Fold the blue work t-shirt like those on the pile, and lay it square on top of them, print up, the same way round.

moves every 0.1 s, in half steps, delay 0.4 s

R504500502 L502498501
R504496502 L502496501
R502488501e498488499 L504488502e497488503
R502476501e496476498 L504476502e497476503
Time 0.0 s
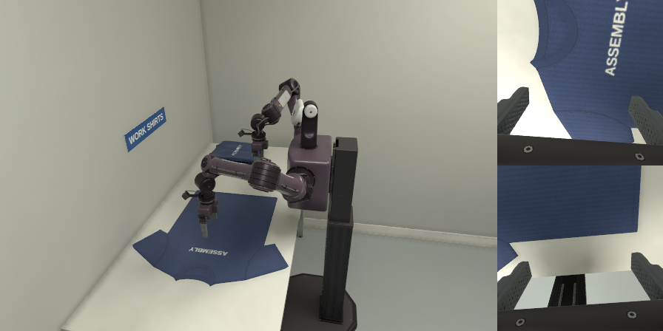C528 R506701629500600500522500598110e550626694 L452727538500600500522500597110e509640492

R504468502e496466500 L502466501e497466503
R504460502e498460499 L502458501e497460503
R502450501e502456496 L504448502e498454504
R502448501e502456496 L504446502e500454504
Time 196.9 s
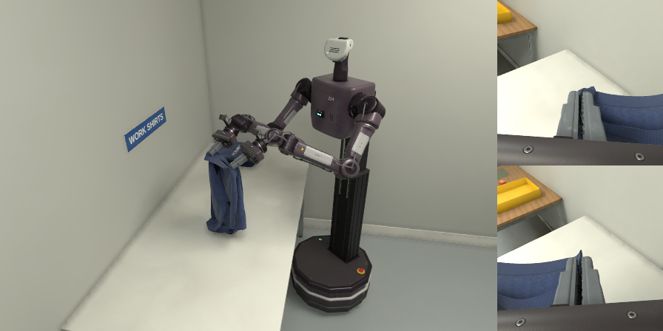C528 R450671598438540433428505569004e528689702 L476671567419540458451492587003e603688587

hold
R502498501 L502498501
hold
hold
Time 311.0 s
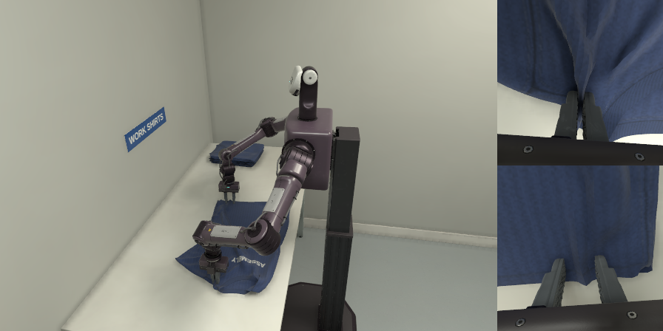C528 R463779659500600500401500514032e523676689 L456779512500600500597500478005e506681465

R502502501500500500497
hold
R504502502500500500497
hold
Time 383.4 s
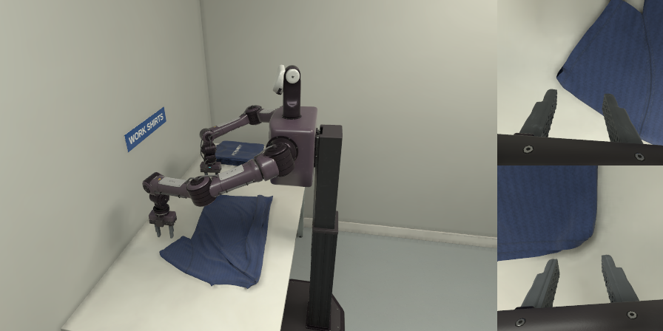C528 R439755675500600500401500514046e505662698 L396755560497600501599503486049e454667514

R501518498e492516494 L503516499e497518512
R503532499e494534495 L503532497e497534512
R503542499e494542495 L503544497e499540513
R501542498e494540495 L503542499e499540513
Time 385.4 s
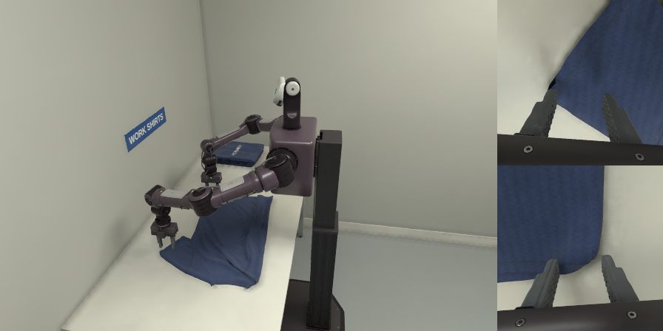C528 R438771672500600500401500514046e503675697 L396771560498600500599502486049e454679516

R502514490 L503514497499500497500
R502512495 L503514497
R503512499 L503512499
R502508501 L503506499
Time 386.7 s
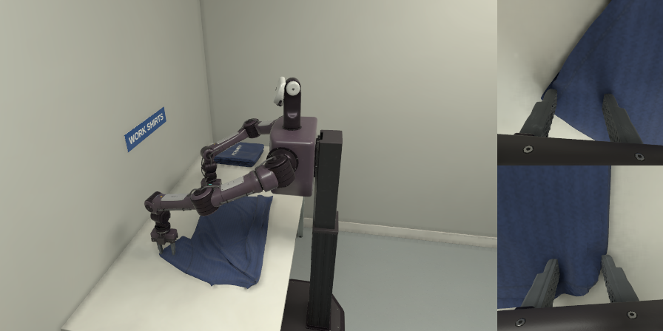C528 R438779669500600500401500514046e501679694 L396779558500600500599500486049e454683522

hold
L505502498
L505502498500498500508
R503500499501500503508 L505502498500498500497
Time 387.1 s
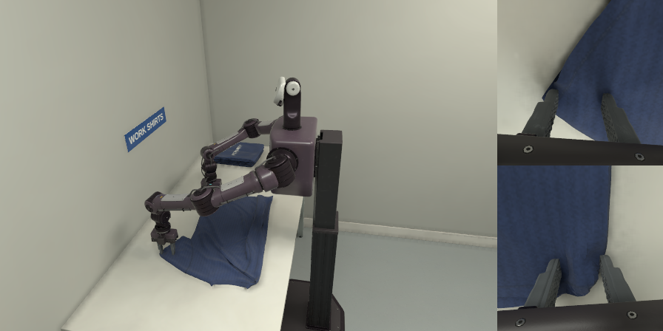C528 R438779669500600500401500514044e501679694 L396779559500600500599500486047e454683522

R503500499501500503497
R503500499500500500500
hold
L503502497500500500497
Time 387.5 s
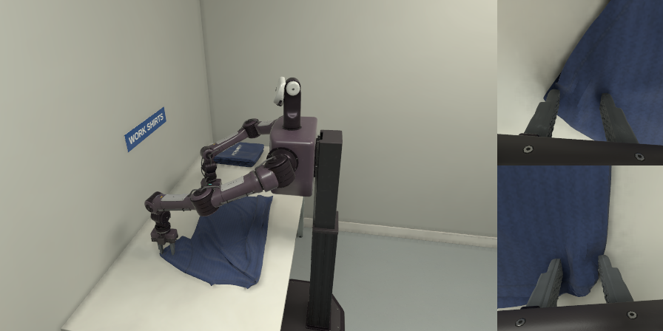C528 R438779669501600500401501514039e501679693 L395779559500600500599500486044e454683522

hold
R500500500500500500497 L503502497500500500497
hold
R501500498500500500497 L505502498500500500497
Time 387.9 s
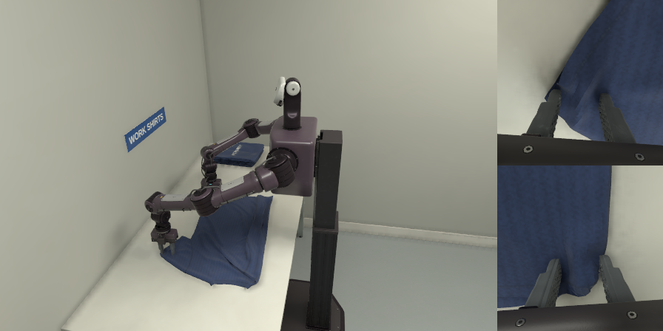C528 R438779669500600500401500514039e501679694 L396779559500600500599500487041e454683522

R503500499
R503500499499500502497 L503502497500500500497
hold
R503500499500500500497 L504502500498500499497
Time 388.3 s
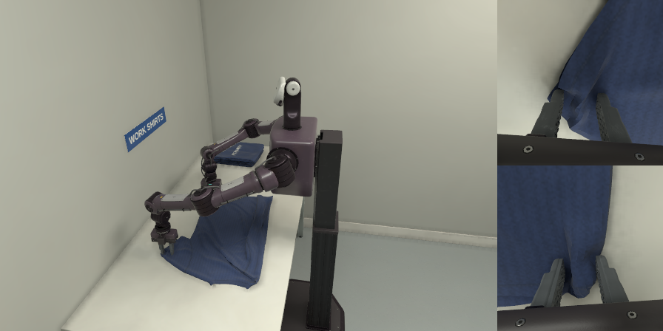C528 R438779669500600500401500514034e501679693 L395779559500600500599500487035e454683522

hold
R500500500502500501497 L503502497500500500497
L503502497
R501500498500500500497 L505502498500500500497
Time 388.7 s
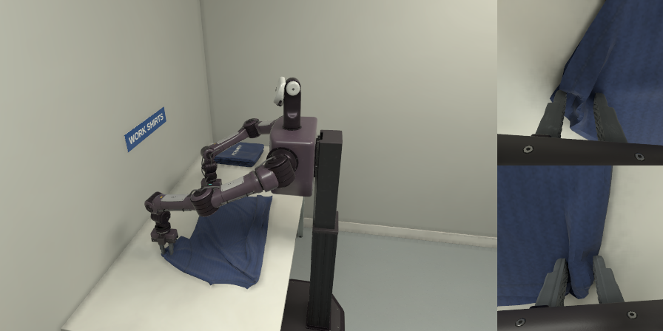C528 R438779669500600500401500514028e501679694 L395779558500600500599500487029e454683521

hold
R501500498500500500497 L503502497500500500497
hold
R502500501500500500497 L505502498500500500497
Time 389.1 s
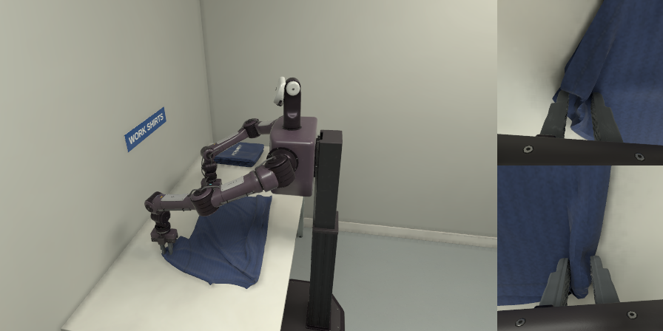C528 R438779669500600501401500514022e501679694 L395779559500600500599500487024e454683522

hold
R501500498499500502497 L503502497500500500497
hold
R503500499502500501497 L505502498500500500497
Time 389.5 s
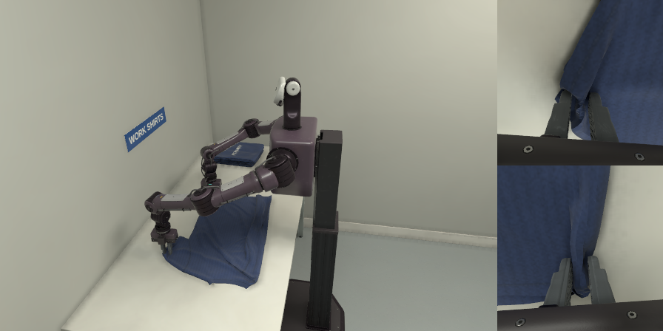C528 R438779669500600500401500514017e501679693 L395779559500600500599500487018e454683522

hold
R503500499500500500497 L503502497500500500497
hold
L505502498498500499497
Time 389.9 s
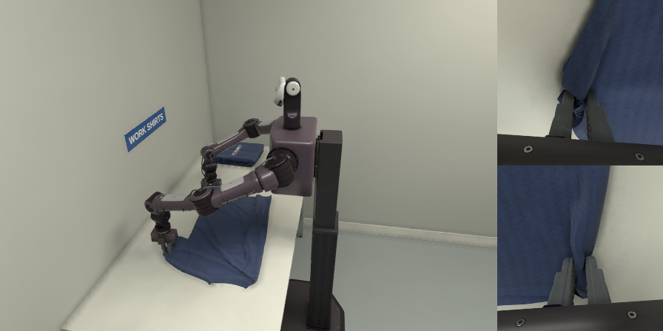C528 R438779669500600500401500514012e501679694 L395779559500600500599500487013e454683522

hold
L503502497500500500500
R503500499500500500508
hold
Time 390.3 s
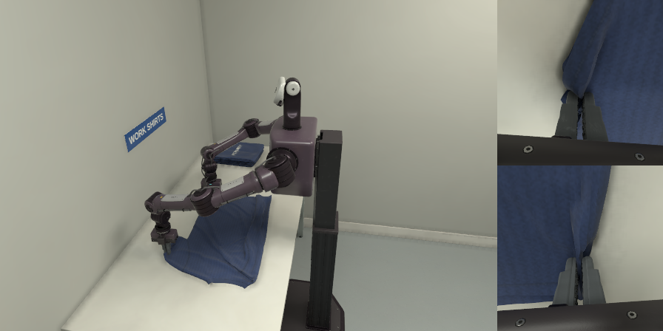C528 R438779669500600500401500514005e501679694 L395779559500600500599500486005e454683521

L505502498500500500508
hold
hold
hold
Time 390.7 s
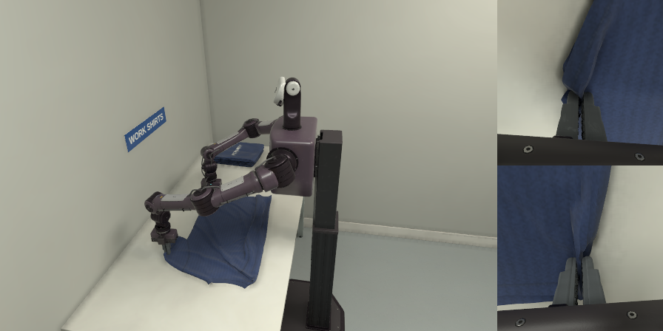C528 R438779669500600500401500514005e501679694 L395779559500600500599500486003e454683522

hold
hold
R504498500500500500504 L510496498501498503504
R505494498502500501500 L517488497501496507500
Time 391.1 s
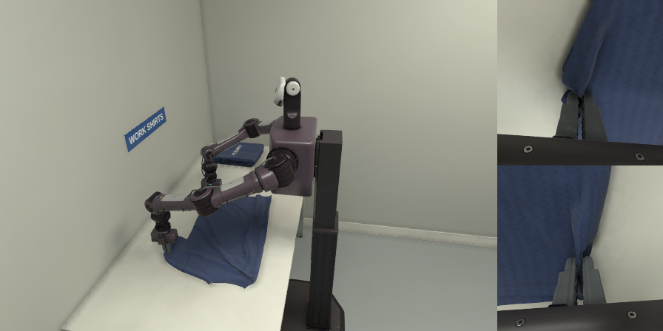C528 R438779669500600500401500514006e501679694 L396779559500600500599500486004e454683522

R507492499501500503500 L521480496501496512500
R510490498 L521476496501496512500
R510488498501500503500 L523474497503494512500
R510488498501500503500 L525472498502494514500
R510488498500500504500 L526470496502494516500
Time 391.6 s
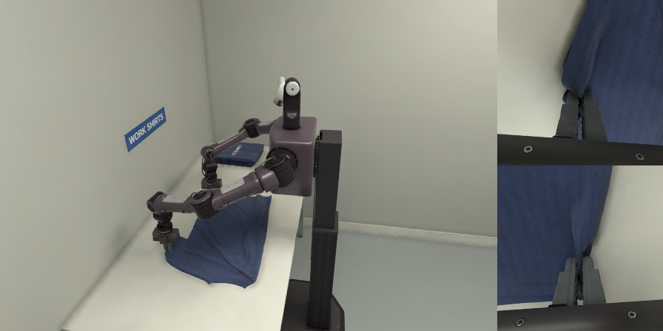C528 R438778669499600501401499514006e502679694 L397777558496600500599504488004e455683517

R510488498 L526470496502494516500
R512488499501500503500 L528468497503494517500
R512486499500500504500 L530466496504492519500
R512486497500500504500 L529466493504492521500
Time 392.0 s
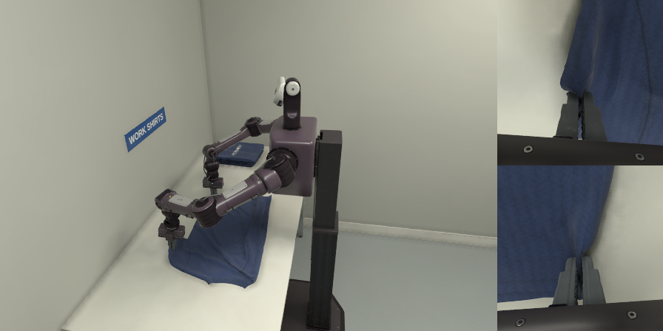C528 R440776669497600501401497514005e504678696 L402771558485599501599515492003e458682504

R514486498500500504500 L531468494502494521500
R514486498502500505500 L531468494503494519500
R514486498 L531466494503496517500
R514484498501500503500 L533466495501508512500
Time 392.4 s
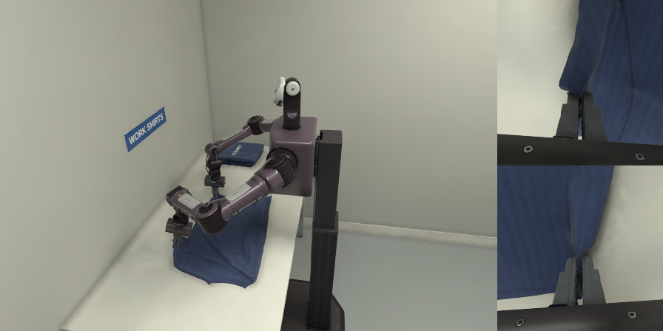C528 R442773668494600501401494514005e507677699 L408764557471596502596529498003e463681493

R516484498 L533466495500520504500
R517484497501500503500 L533464495500526500500
R517482497 L535462496500528500500
R519482497501500503500 L535462496500528500500e519472471
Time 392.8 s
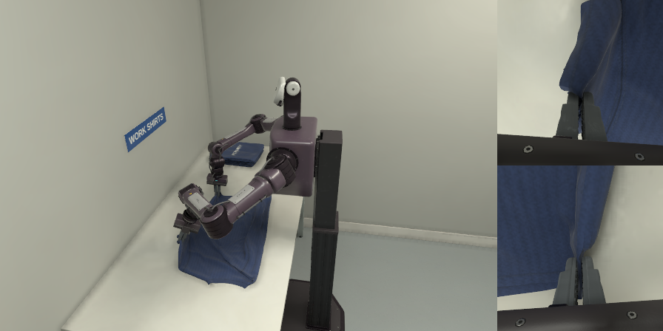C528 R445770668492600502401491514005e510676702 L415757556459591503591541501003e468679485

R519482497 L535462496500526500500
R519482497501500503500 L535464496500526500500
R519484496 L536466494501528498500
R521486498499500502500 L536468494501528498500
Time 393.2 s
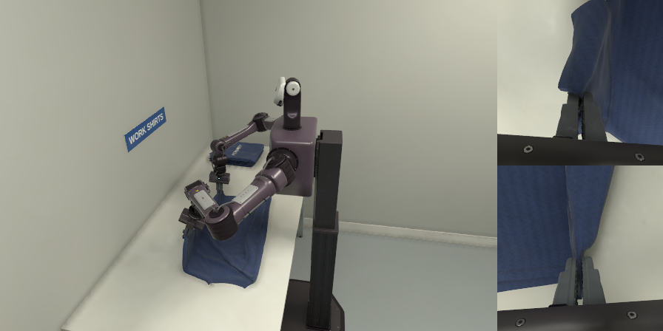C528 R449767667490599503401490514005e513675704 L422749555459590511589542483003e473675478

R521488498500498504500 L537474495500528500500
R521492498 L542480495500528500500
R519496496501500503500e508492506 L544484494498528499500
R519500497 L547492493497522497500
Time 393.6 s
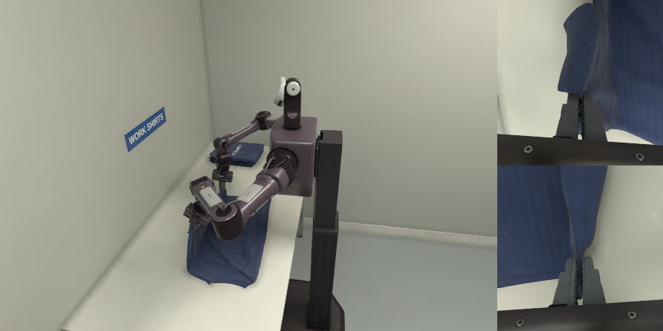C528 R453763667489599503402488514005e517673706 L429742554463591520584542466003e479670471

R521502498499500502500 L548502491496512494500
R521508498499500502500 L554518491493502490500
R521510498501500503500 L562530493490496487500
R521512498 L563538491488494488500
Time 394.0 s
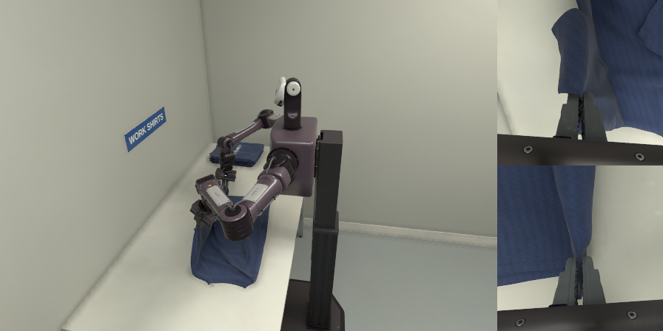C528 R457762666486599504402486513005e520672708 L438738552468591526575541448003e486666466

R521512498 L563544491488496488500
R519514497501500503500 L561548492490496489500
R519514497 L557546495490494489500
R519514497499500502500 L551540494491488490500
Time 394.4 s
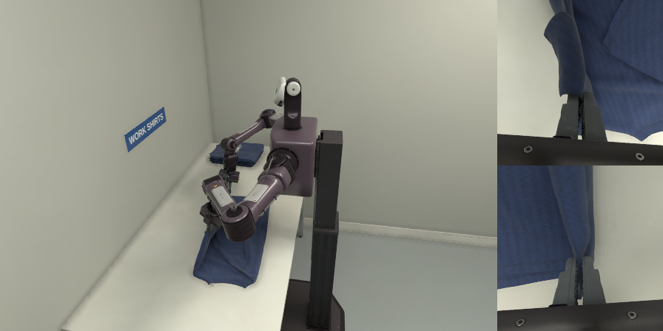C528 R461764666485599504402485513005e524672709 L451742551475594522577533446003e488666465

R516512498499500502500 L542536495495484491500
R516512498501500503500 L537534495496482494500
R514510498 L536532494498480495500e491510511
R514510498501500503500 L533530495498478495500e491512511
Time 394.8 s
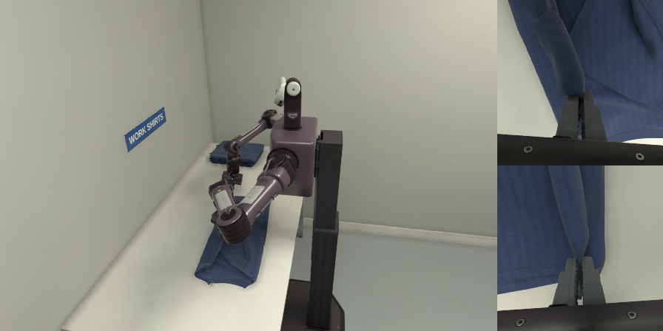C528 R464767665484599504402483513005e526673710 L463753549483598513582522447003e484671468

R512510497 L528528495497480497500
R512510499501500503500 L528528495497482497500
R512510499 L526526496500482496500
R512510499499500502500 L521526496500482496500
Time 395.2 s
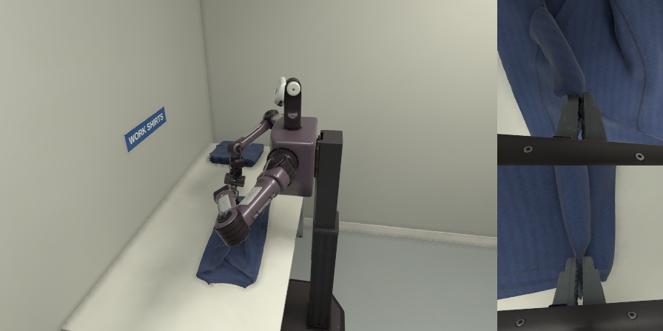C528 R467770665483598505403482513005e528673710 L471760548486599508590516459003e482675470

R510508498499500502500 L519524496499484497500
R510508498 L519520497499486497500
R508508497501500503500 L516518498499486497500
R507506499 L512518497499488497500
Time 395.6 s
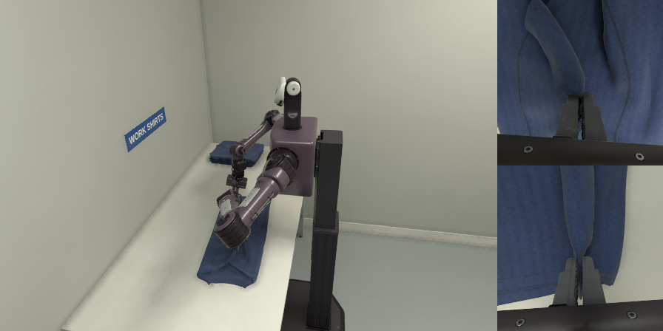C528 R470773665481598505403481513005e530674711 L477766547488599505595513473003e482678472

R507504499 L510514498498490499500
L507508499
hold
hold
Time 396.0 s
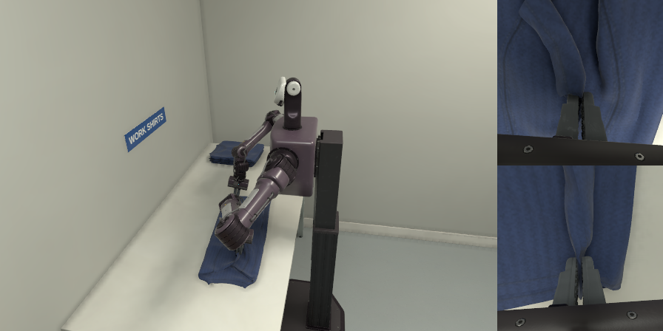C528 R471775664480598505403479513005e531674711 L480771547490599503598511483003e482681473

hold
hold
hold
L500498500
hold
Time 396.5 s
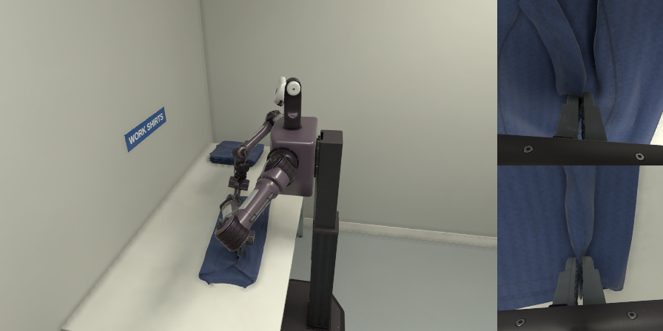C528 R472775664480598505403479513005e532675711 L481773547490599502599510486003e481683474

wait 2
R500500500 L500500500
R497502501 L498502499
R497502501 L496502500
R497502501 L494502499
R496502500 L493502501
R496502500 L495504502
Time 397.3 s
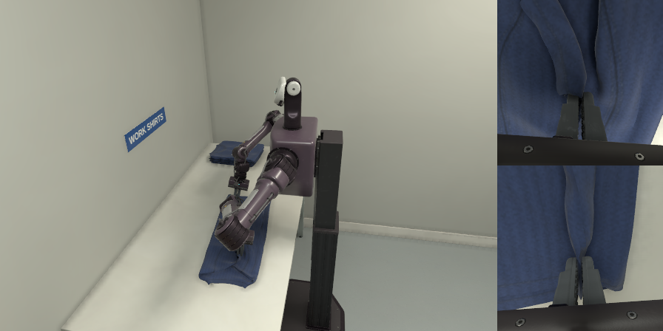C528 R472775664480598505403479513005e532675711 L480773547490599502599510486003e481683474

L496504500
R498500499 L496502498
R498500499
R500500500
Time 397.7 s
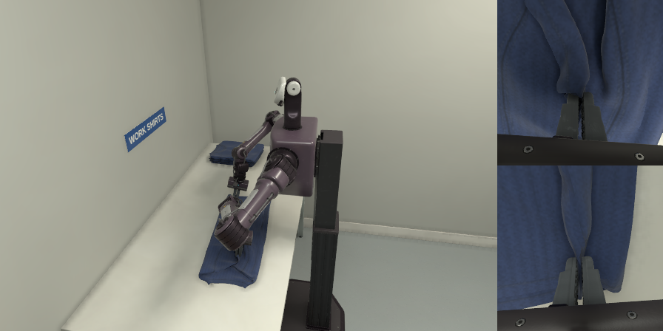C528 R471776665480598505403479513005e531675711 L479774547490599502599510486003e481683474

hold
hold
hold
hold
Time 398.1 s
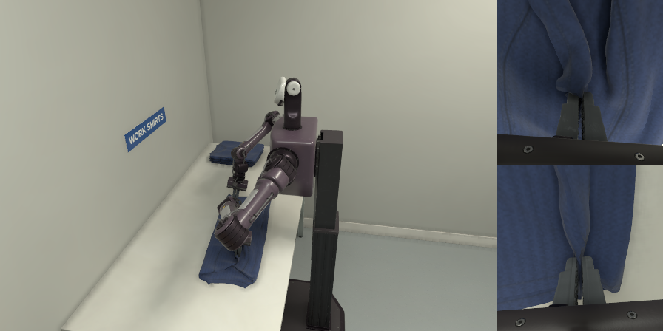C528 R470776665480598505403479513005e531675711 L478774547490599502599510486003e481683474

hold
R503502499
hold
hold
hold
hold
R500498500500500500521 L502500501500500500522
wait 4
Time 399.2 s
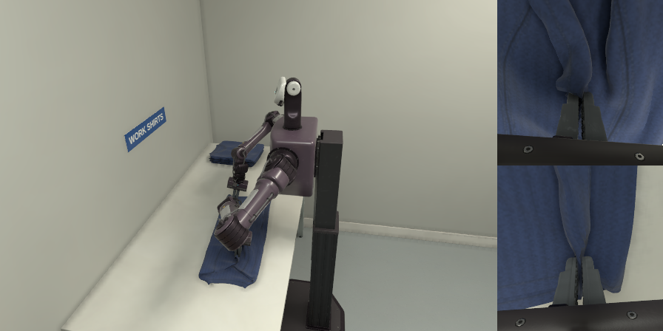C528 R470776665480598505403479513005e531675711 L478774547490599502599510486003e481683474

hold
hold
hold
hold
